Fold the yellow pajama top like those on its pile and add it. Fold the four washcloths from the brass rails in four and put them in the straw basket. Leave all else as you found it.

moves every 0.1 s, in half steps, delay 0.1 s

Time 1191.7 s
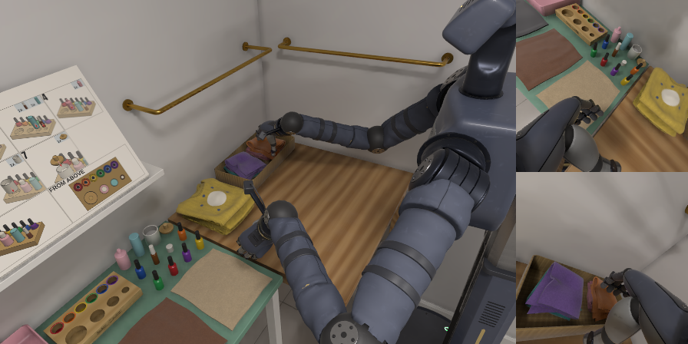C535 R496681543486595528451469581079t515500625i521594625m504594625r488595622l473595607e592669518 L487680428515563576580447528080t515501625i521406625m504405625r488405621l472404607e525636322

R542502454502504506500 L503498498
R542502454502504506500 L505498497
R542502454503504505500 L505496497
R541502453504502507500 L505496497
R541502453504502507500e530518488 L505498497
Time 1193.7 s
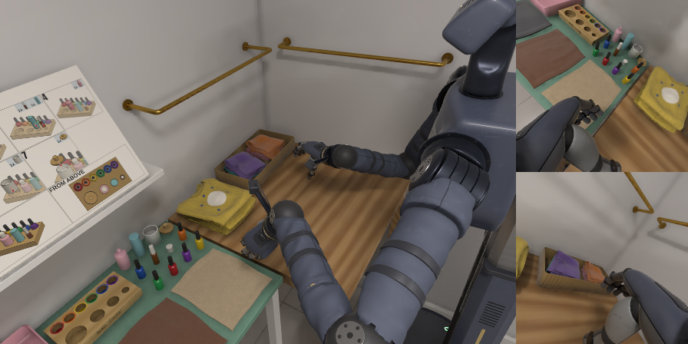C535 R526683509472588538464454581080t515500625i521594625m504594625r488595622l472596607e614687503 L490679426515563576580447528080t515501625i521406625m504405625r488405621l472404607e526633319

hold
hold
hold
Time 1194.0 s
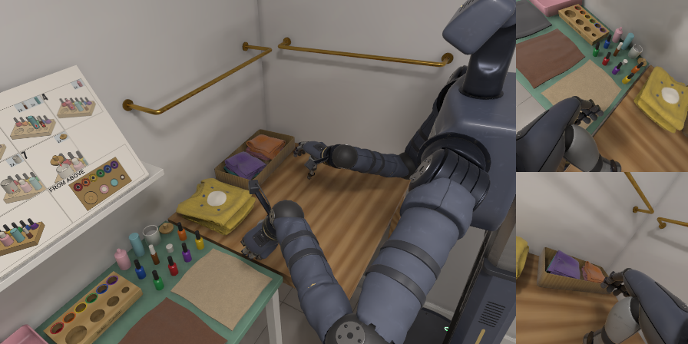C535 R526683509472588538464454581080t515500625i521594625m504594625r488595622l472596607e614687503 L490679426515563576580447528080t515501625i521406625m504405625r488405621l472404607e526633319

hold
hold
hold
hold
hold
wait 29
done
